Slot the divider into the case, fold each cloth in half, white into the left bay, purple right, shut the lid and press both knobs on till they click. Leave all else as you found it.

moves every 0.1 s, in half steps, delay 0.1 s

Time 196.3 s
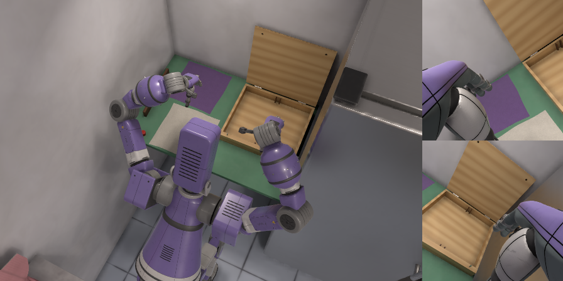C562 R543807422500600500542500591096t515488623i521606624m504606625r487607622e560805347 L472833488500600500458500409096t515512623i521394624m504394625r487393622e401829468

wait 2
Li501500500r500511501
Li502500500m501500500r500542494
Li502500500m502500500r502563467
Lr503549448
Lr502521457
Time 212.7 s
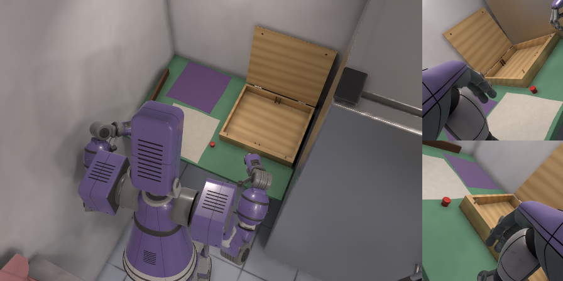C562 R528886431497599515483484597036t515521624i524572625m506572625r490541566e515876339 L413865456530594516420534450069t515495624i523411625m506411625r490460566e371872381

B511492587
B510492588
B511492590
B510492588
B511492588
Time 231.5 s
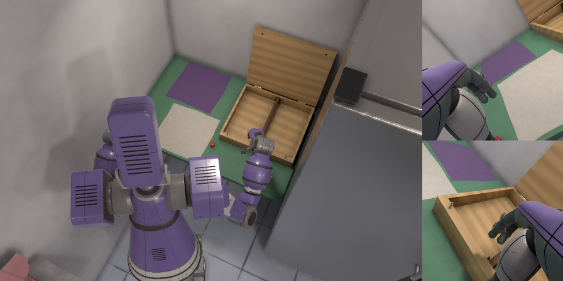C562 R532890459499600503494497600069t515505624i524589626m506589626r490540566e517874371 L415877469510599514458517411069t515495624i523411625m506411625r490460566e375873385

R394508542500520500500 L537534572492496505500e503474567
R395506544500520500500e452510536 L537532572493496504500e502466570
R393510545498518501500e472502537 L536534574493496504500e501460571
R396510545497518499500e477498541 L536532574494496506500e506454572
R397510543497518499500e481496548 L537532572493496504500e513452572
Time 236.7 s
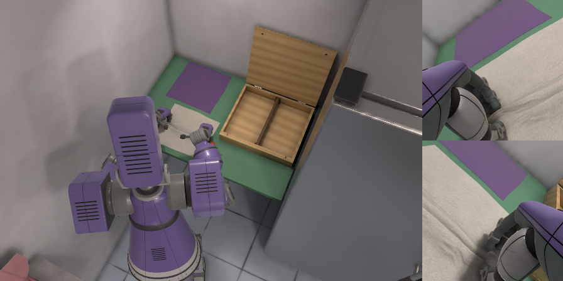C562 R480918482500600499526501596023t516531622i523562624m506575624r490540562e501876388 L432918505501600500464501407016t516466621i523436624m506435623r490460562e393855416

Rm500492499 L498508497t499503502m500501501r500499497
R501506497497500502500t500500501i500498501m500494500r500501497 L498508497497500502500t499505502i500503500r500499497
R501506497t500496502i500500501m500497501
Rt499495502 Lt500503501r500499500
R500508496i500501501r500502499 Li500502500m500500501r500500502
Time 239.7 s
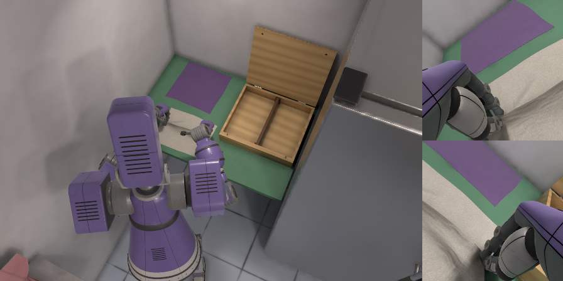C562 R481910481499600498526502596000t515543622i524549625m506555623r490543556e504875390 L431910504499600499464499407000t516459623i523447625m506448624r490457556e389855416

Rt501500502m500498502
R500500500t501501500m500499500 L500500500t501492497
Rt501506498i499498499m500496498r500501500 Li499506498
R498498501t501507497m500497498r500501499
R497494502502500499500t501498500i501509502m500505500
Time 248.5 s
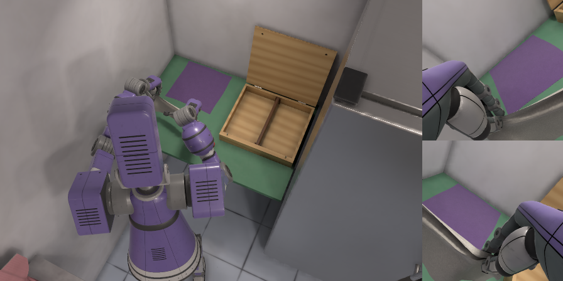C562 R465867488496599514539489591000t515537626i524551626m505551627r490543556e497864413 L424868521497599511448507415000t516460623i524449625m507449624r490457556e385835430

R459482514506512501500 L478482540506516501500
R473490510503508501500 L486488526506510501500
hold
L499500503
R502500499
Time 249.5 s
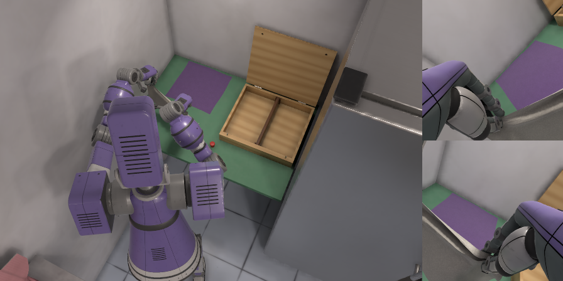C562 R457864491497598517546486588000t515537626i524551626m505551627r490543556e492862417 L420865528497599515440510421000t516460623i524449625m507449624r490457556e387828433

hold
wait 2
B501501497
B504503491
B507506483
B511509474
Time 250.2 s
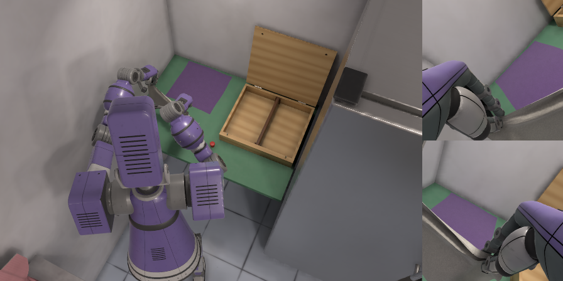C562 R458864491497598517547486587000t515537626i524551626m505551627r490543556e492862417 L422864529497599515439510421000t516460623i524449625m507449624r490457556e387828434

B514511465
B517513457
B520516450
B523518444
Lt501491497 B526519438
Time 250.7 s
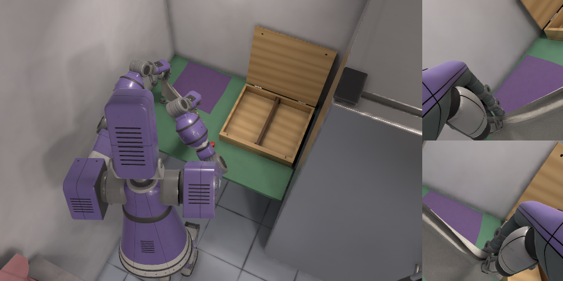C562 R470864495499598517558486580000t515537626i524551626m505551627r490543556e493862417 L438864537499599515429510430000t516460623i524449625m507449624r490457556e391828448

R500500500 B529521431
B531522427
B533524422
B533524420
B535525416
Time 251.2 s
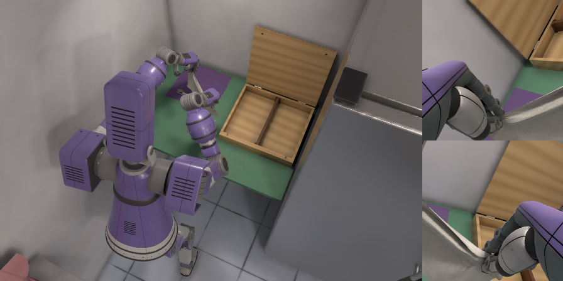C562 R492864499503598517576486563000t515537626i524551626m505551627r490543556e495862417 L472865547503599515414510450000t516460623i524449625m507448624r490457556e404828472

B536526415
B536526414
Lt501491497 B537526413
B535525416
B535525417
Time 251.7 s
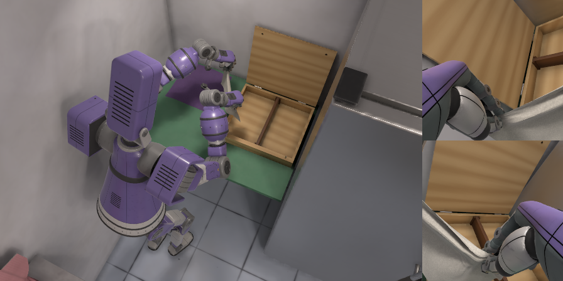C562 R522864494509598515593486534000t515537626i524551626m505551627r490543556e497862416 L519865547507599513402510482000t515460623i524449625m507448624r490457556e433828501

B533524420
B533524422
B531523426
B528521432
B525519438
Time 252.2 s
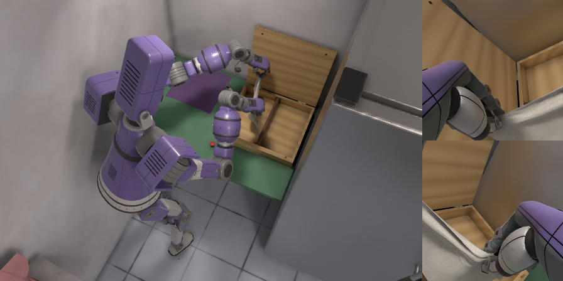C562 R544864483513599512599487506000t515537626i524551626m505551627r490543556e499862414 L557865534511599510401510510000t515460623i524449625m507448624r490457556e460828514

B523517444
B520515452
B517513459
B514511466
B510508474
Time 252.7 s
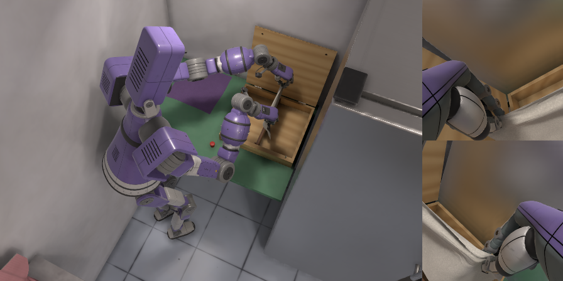C562 R557865473515599509598487488000t515537626i524551626m505551627r490543556e500862413 L578865521512599508404510528000t515460623i524449625m507448624r490457556e478828518

B506506483
B503503492
hold
hold
hold
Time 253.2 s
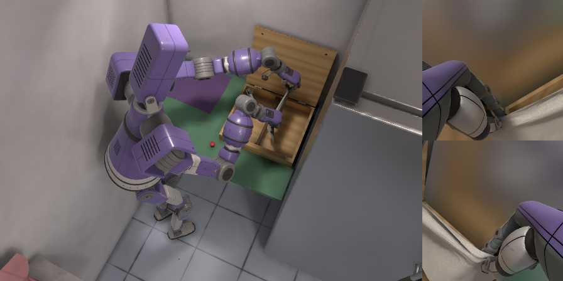C562 R559864470515599508598486484000t515537626i524551626m505551627r490543556e500862413 L583865517513599508406510532000t515460623i524449625m507448624r490457556e482828518

hold
hold
hold
L500500500
hold
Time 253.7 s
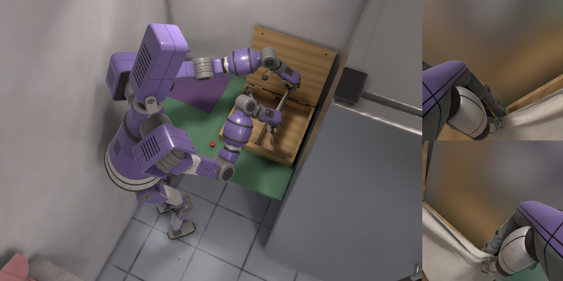C562 R559864470515599508598486484000t515537626i524551626m505551627r490543556e500862413 L583865517513599508406510532000t515460623i524449625m507448624r490457556e482828518

hold
R500500500
hold
hold
R498522508502500503500 L496522512
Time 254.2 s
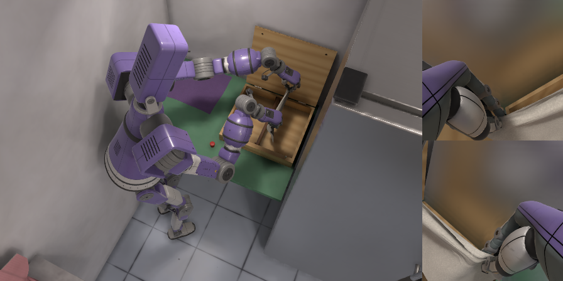C562 R560864470515599508598486484000t515537626i524551626m505551627r490543556e500862413 L583865517513599508406510532000t515460623i524449625m507448624r490457556e482828518

R496548517506498506500 L491548520498502501500
R495572515 L489574519
R492578510e479518475 L490576511500502500500
R474572512e487514473 L474570512
R455554519e481514486 L458552520
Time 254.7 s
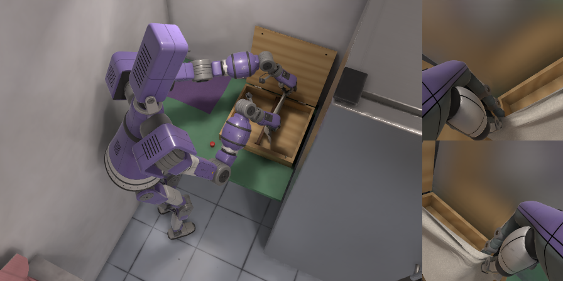C562 R558879473512599511598489484000t515537626i524551626m505551627r490543556e495866410 L580879520512599507406509533000t515460623i524449625m507448624r490457556e478835519

R444538527 L444538527
R436532529 L437530531
R437534528 L437534528
R442536525 L444536527
R445544526 L445544526
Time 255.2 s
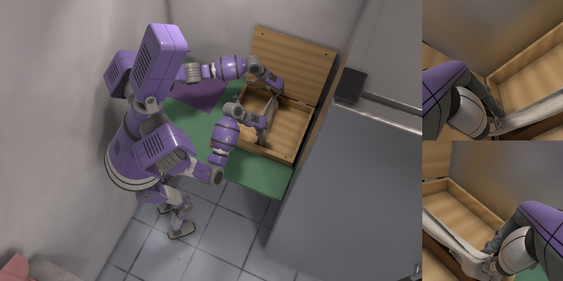C562 R543889480513599511598489484000t515537626i524551626m505551627r490543556e486871412 L566889527513599507406510533000t515460623i524449625m507448624r490457556e463848528

R449548524 L448548526
R452550521 L451552524
R457550518e475508502 L458550520
R461550518 L463548517
R465548516501500502500 L466548517
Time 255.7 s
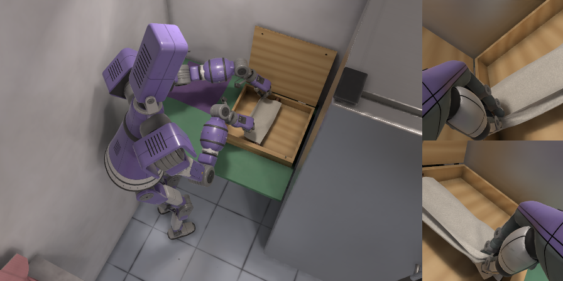C562 R531902486513599511598489484000t515537626i524551626m505551627r490543556e478874413 L553902533512599507406509533000t515460623i524449625m507448624r490457556e451855531

R469544515 L468546516
R472542511 L471542514
R476534511 L474534512
R478528510 L478528510
R487514506 L487514506
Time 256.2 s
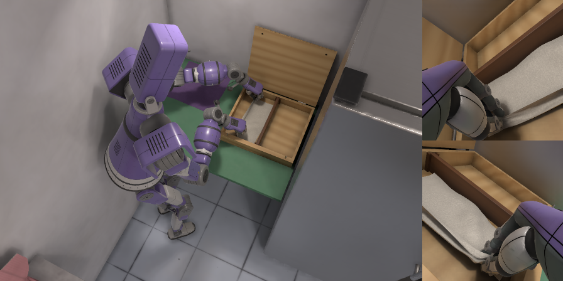C562 R523912489512599511598490484000t515537626i524551626m505551627r490543556e472875415 L546912537512599507406509533000t515460623i524449625m507448624r490457556e445859532

hold
hold
R500500500
hold
R496500500t501513495i498496498m501496496r500499502 L497500502t501496499i499502499m499500500r500501502
R492500503t501502498i500508501m501505498r500498506 L493500504t500504500i500493500m500493501r500501505
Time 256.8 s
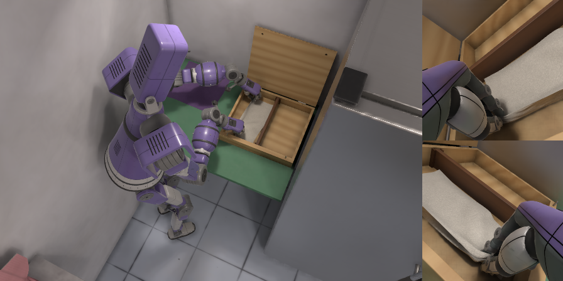C562 R522914490512599512598490484000t515537626i524551626m505551627r490543556e472875415 L544913537512599507406509533000t515460623i524449625m507448624r490457556e444859532

R491500504t500494498i500512499m501512498r500498506 L492500505t500510501i500488500m500489501r500500507
R489498505t500492499i500512500m500512499r500499506 L492500505t500511502i500488500m500490501r500500507
R489496505i500512499r500499505 L491498504t500507501i500493500r500501505
R489496505t500497500i500504499m500503500 L491496504r500502503
R491492504r500500502 L491492504
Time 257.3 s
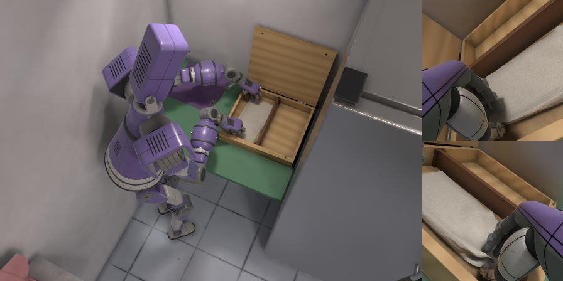C562 R519913491512599512598490484020t515530624i524565626m506564625r490540565e470876416 L542913538512599507406509533019t515470624i523436625m506436625r490459565e442859533

R491486504 L489488505
R489482505 L489482505
R489480505 L491478504
R490476506e504498507 L491476504
R490470506e508498509 L489472505
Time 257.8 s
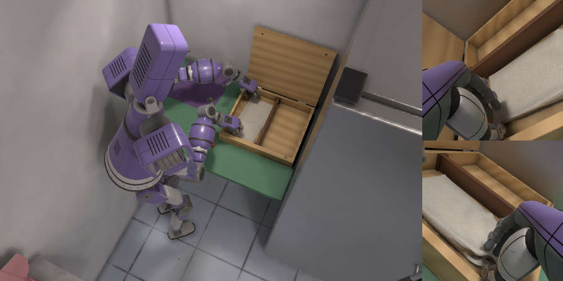C562 R517909492512599512598490484020t515530624i524564625m506564625r490540566e470875417 L540909540513599507406510533019t515470624i523436625m506436625r490460566e439859535

R492464505e517494508 L489464505
R492458503e526492507 L492458505
R498450501e527490509 L498452504
R502454499 L502454499
R502466499 L503466498
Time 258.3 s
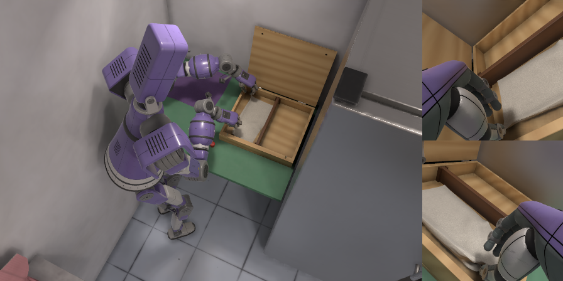C562 R515900493512599512598490484020t515530624i524564625m506564625r490540566e474874418 L538900541512599507406509533019t515470624i523436625m506436625r490460566e437858538

L502486499
hold
hold
R517480494499498498500t500496500i500504500m500504500 L512480492500498500500t500503500i500497500m500497500
R533462488497496499500t500491500i500509500m500509500 L522462486500496500500t500509500i500492500m500492500
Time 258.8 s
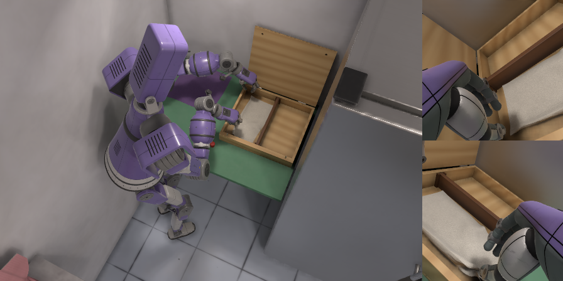C562 R515896493512599512598490484020t515530624i524564625m506564625r490540566e475874419 L538896540512599507406509533019t515470624i523436625m506436625r490460566e437856539

R536462486497492499500t500486500i500514500m500514500 L512462482498488501500t500514500i500487500m500487500
R531476489497486502500t500483500i500516500m500516500 L496478486497480502500t500517500i500484500m500484500
R522488493498484501500t500484500i500516500m500516500 L484490489496480500500t500517500i500483500m500483500
R512496497498488501500m500510500 L484496494497484499500
hold
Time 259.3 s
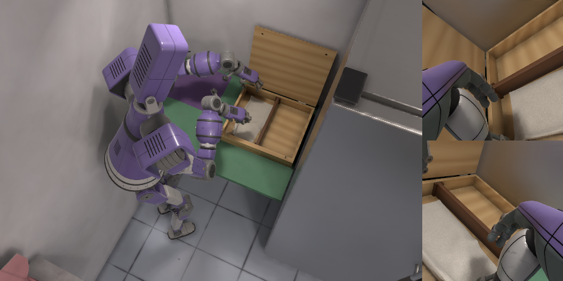C562 R523888490511599510599490495063t515508624i524586625m507586625r490540566e482872417 L539888537511599506402509520063t515492624i523414625m506414625r490460566e437857538

hold
hold
hold
hold
B501497505
B503493515
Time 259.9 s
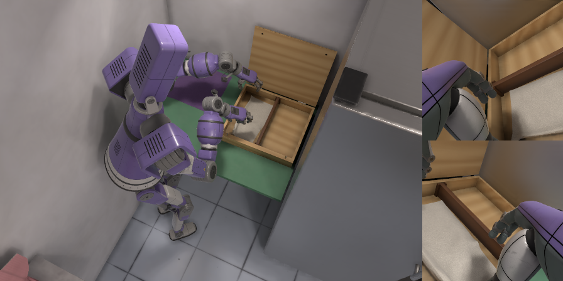C562 R523888490510599510599490496069t515505624i524589625m507589625r490540566e482872417 L538888537511599507402509518069t515495624i523411625m506411625r490460566e437858538

B505488526
B508483537
B510478547
B512474556
B514471563
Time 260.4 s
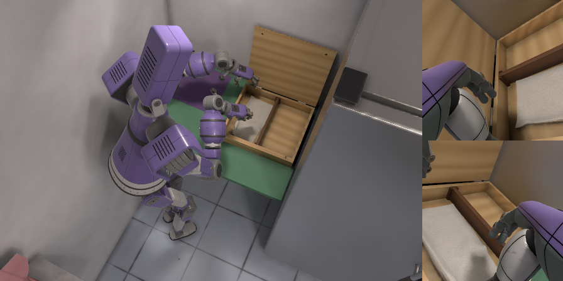C562 R523888496509599511599490508069t515505624i524589625m507589625r490540566e493872418 L532888544510599508401510505069t515495624i523411625m506411625r490460566e431858532

B515468569
B517465576
B518464579
B519463580
B519463582
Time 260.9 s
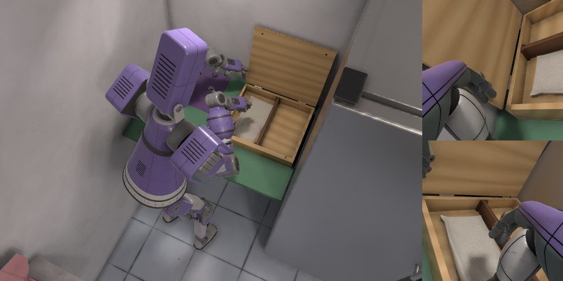C562 R522888507506599513594490534069t515505624i524589625m507589625r490540566e514872425 L518888556508599510403510479069t515495624i523411625m506411625r490460566e423858518

B518463581
B517464578
B516466573
B516468570
B514471563
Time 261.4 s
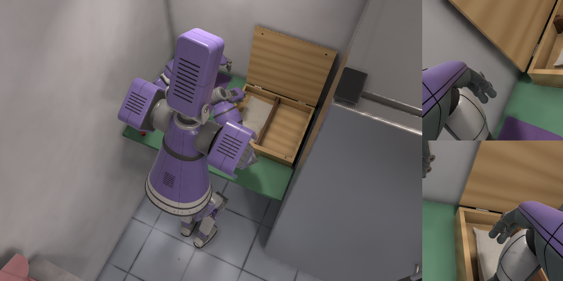C562 R517888519502599514580490559069t515505624i524589625m507589625r490540566e531872437 L499888564504599512412510453069t515495624i523411625m506411625r490460566e419858502

B512475555
B510479545
B508484536
B505489525
B503494514
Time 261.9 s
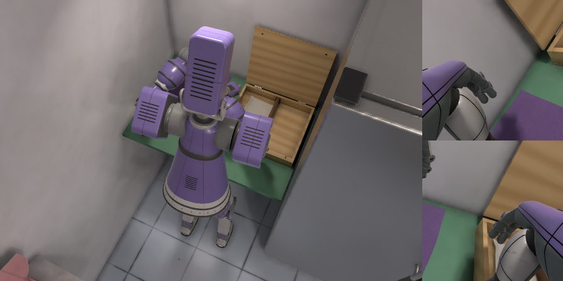C562 R512888525499599514570490571069t515505624i524589625m507589625r490540566e539872445 L487888567502599512421509439069t515495624i523411625m506411625r490460566e418858493

hold
hold
hold
R490508518497492499500 L477508505497492499500
R481516536494484499500 L452516514494482499500
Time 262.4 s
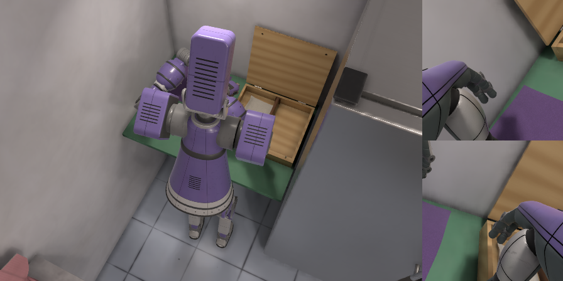C562 R511889526499599514568490573069t515505624i524589625m507589625r490540566e540871448 L485889568502599512423509437069t515495624i523411625m506411625r490460566e418858492

R471522552492478498500 L429524519493474500500
R467526559492476498500 L420526523493470500500
R463528564491472497500e500466555 L414528525493468500500
R464528562491472497500e511456565 L414528525490468499500
R468526561492474498500e511452565 L419526521490468499500
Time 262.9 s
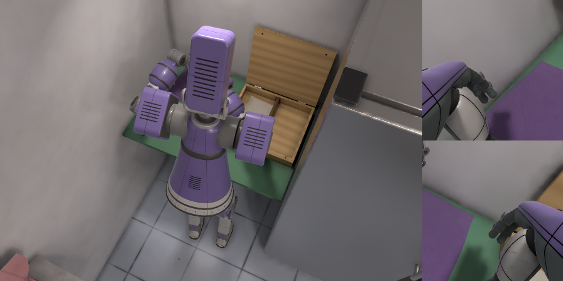C562 R503895540499600506550495586069t515505624i524589625m507589625r490540566e538864460 L466895573500600506441505419069t515495624i523411625m506411625r490460566e412857489

R471524552493478500500e503458553 L429524519493472500500
R477516541494482499500e501462542 L445518514496480500500
R483512530496486500500e501468535 L459512510496486500500
R492506517e503482519 L478506507498492501500
hold
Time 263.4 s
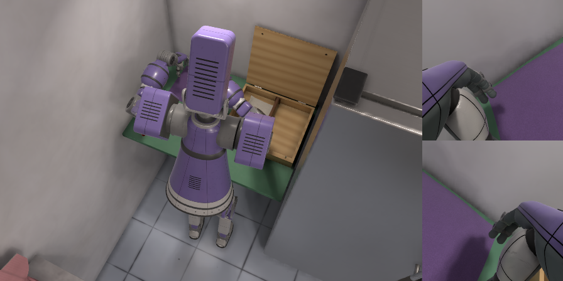C562 R497900551500600500536500593069t515505624i524589625m507589625r490540566e539855471 L451900577501600500458500409069t515495624i523411625m506411625r490460566e409857488

hold
hold
hold
R500506500 L500506500
R500528500 L500528500
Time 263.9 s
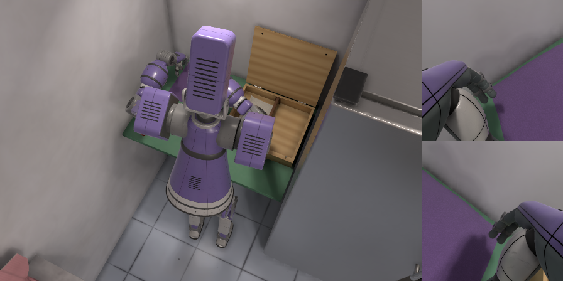C562 R497900552500600500536500593069t515505624i524589625m507589625r490540566e539855471 L450900577500600500459500409069t515495624i523411625m506411625r490460566e409857488

R500552500 L499554498
R500568500499498498500 L499568498500498500500
R497570499 L500568500
R499564498502500499500 L500562500
R500548500 L500548500
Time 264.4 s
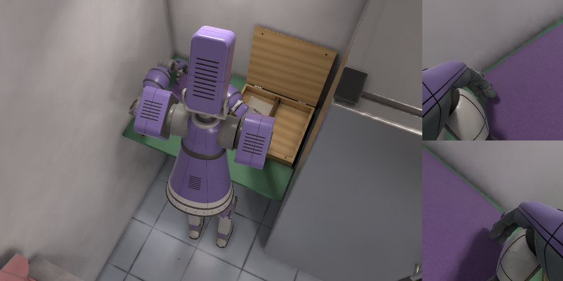C562 R497916552500600500535500594069t515505624i524589625m507589625r490540566e535858469 L450916577500600500459500409069t515495624i523411625m506411625r490460566e413860487

R500530500 L500530500
R500514500 L500516500
R502512499
R502510499m500501501 L499512498
R502508499 Lt500499500
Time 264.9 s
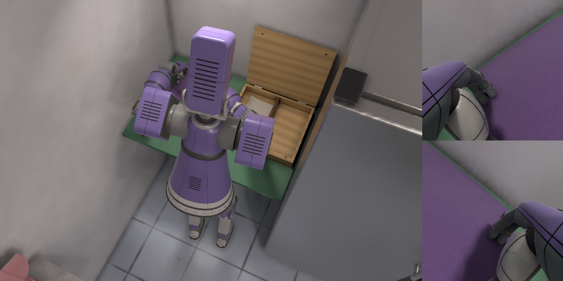C562 R497918552500600500535500594069t514504624i524589625m506588625r490540566e533858468 L450918577500600501459501409069t515496624i523411625m506412625r490460566e415860487

L498510497m500498501
R502506499t502501501 L498508497
L499506498
Lm501498501
Lt500499501
Rt502500500
hold
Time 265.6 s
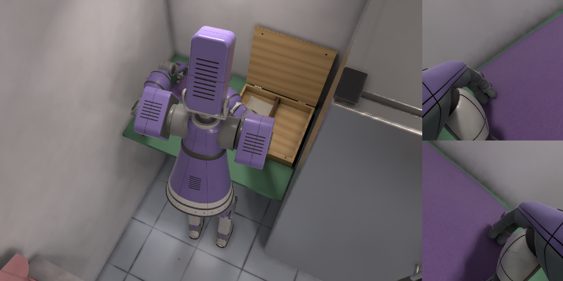C562 R497918552500600500535500594069t514505625i524589625m506589625r490540566e534858468 L450918577500600501459501409069t515495625i523411625m507412625r490460566e414860486

Rm501501501 Lm500498501
hold
Rt501502500i500496500m500498500 Lt500497500i500503500m500502500
R500506500498500501500t501507500i500490500m500492500 Lt500491500i500506501m500505500r500500498
Rt500511500i500487500m500488500 Lt500484499i500509500m500509499r500500497
Rt500511500i500488500m500492500 Lt501483499i500508500m500510499r500500497
R501508497t500511500m500502500 L501508497497500499500t501483498i500508499m500510498r500500497
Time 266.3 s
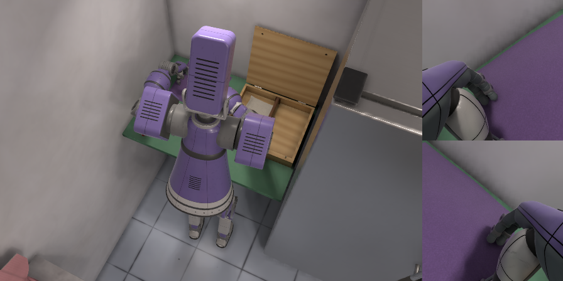C562 R497918552500600501535499594056t515510625i524577625m506584626r490540566e534858468 L450918577500600500459500409058t515490625i523417626m506417625r490460563e414860487

R502508499497500499500t500511500 L500508500t501483498i499510499m500508499r500500497
Ri500497501 L500508500498500501500t501486498i499512499m500508500r500500497
Rt501503499i500499500m500496500 Lt500490498i499513499m500508500r500499497
R504506502498500501500t501511498i500495499m500492499r500500497 Lt500492498i500513498m500507499r500499497
Rt502517497i499491498m500488498 L498510497t500494499i500512499m500507499
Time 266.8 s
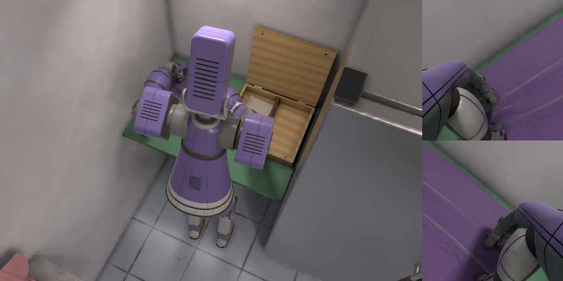C562 R497918552500600499535501594045t515517624i524570625m506584625r490540565e533858469 L450918578500600500460501409023t516468622i523427625m506432623r490459558e415860487

Rm500488499r500500497 L500510496497500502500t500495499i500511499m500506499r500499498
Rt501511498i499491499m500490499r500500497 L498508494t500496500i499510499m500505500
R501506497t500508499i499491499m500493500 Lt500498500r500499499
R501506497497500499500t500506499i499490499m500494500r500500497 L498510494494502502500t500502501m500501501r500499499
Rr500501497 Lt499504502i500505500
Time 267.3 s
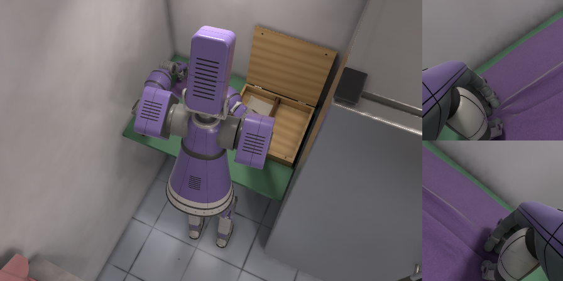C562 R497918552500600500535500594016t516535622i523563625m506569624r490540561e533858469 L451918578500600500460500409012t516463621i523433625m506439623r490458556e415860487

R501508494t500500501i500493499 Lt499505502m500499501r500500501
Rt499497501r500501497 L497510492497500502500r500501502
R500508496496500500500t499495502i500496500m500500501r500501498 Lt500502501m500500501r500501503
Ri500496500r500501499 L498512494t500502501r500501504
Rt500497501r500500502
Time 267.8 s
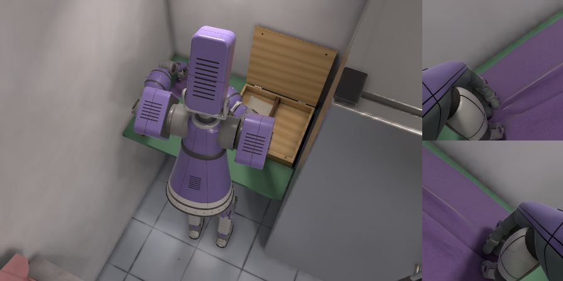C562 R497918552500600499535501594015t516533623i523559625m506566624r490542557e533857469 L450918578500600499459499409018t515469624i524434626m506438625r490458559e415860488

Rt500498501r500499503 Lr500501503
Rt500500501i500496499m500499500r500499504 Lt500499500i500505500m500501500r500501503
R500506496t500505499i499494498m500497499r500500502 L498508494t500494498i500508499m500503499r500500501
R500504496t501510497i499491498m500495499r500501499e507496503 L498506494t501490497i499510498m500505498r500499498
Rt501510497m500495499r500501497e507496503 L500506496t501490497i499511497m500505498r500500497
